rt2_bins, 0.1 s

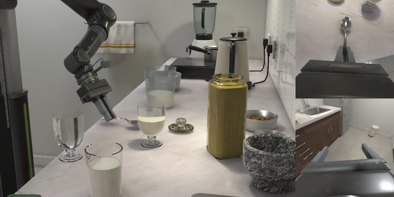R 617 -246 200, 81 44 -38, 51 -85 11, 110. L 213 580 27, 18 56 -81, 96 -28 1, 13. Camera 1315 961 382, -94 -22 -25, -22 97 -1

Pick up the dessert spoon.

0 128 128 128 128 128 128 0 128 128 125 128 128 129 255
